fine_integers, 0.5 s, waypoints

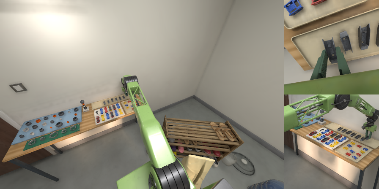R 1150 -151 44, 1 0 -100, 4 100 0, 25. Base. Camera 18 155 930, 71 -36 -61, -45 -89 0
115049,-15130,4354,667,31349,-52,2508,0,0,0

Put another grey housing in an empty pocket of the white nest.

102286,-292,5228,230,31413,37,2114,2,1,1
